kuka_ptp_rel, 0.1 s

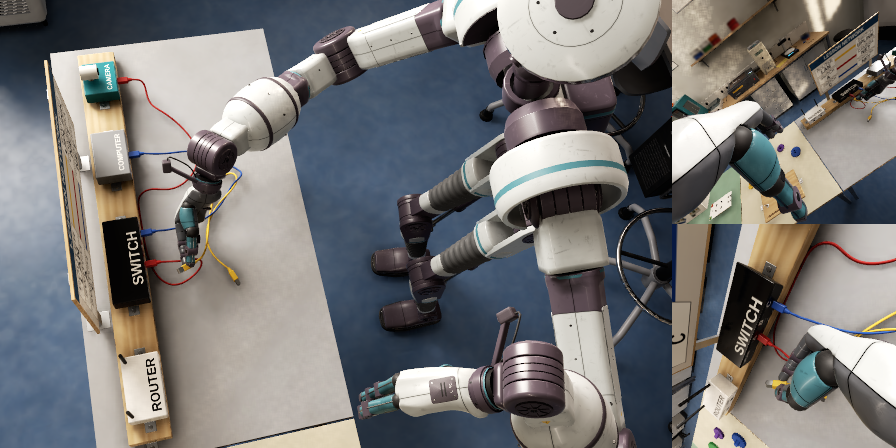R joints 50 19 -44 91 57 -65 126, 723 124 91, 9 97 -21, 26 -23 -94, 0, tips 21 43 153, 24 70 155, 9 56 79. L joints 0 69 68 129 88 -108 21, 372 535 527, 0 0 -100, -100 0 0, 119, tips 21 14 152, 30 -130 154, 6 -130 154. Torso joints 524. Base. Camera 662 674 1711, -16 -35 -92, -98 13 12

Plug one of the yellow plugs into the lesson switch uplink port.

R: PTP_REL {A1 -1.05, A2 -1.17, A3 1.64, A4 -0.89, A5 0.92, A6 0.38, A7 3.82}
